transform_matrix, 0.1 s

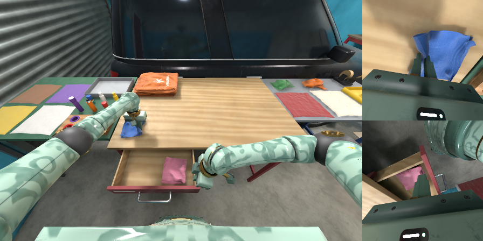R 291 -65 843, 0 24 -97, -98 17 4, 0. L 593 255 815, 0 4 -100, 0 100 4, 9. Base. Head 0 49. Camera 135 -1 1396, 66 0 -75, 0 -100 0
right matrix: -0.175 -0.985 0.002 0.291 -0.955 0.170 0.244 -0.065 -0.241 0.041 -0.970 0.843; gripper: 0.000
left matrix: -1.000 -0.002 0.004 0.593 -0.002 0.999 0.042 0.255 -0.004 0.042 -0.999 0.815; gripper: 0.009
base: 0.000 0.000 0.000
head: 0.000 0.850

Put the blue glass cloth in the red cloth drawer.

right matrix: -0.175 -0.985 0.001 0.291 -0.955 0.170 0.244 -0.065 -0.240 0.041 -0.970 0.842
left matrix: -1.000 -0.003 0.003 0.593 -0.003 0.999 0.041 0.255 -0.003 0.041 -0.999 0.814; gripper: 0.004
head: 0.000 0.848
